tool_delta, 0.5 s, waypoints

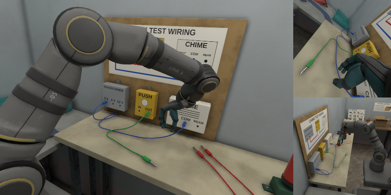R 100 267 466, 5 100 -6, -64 8 76, 25, tips 13 21 104, 18 58 105, 3 58 105. Base. Camera 1243, 3 33 94, 100 -9 0

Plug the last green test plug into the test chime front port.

R535502524496504574499t500500499i500501500m500500500 B500500500
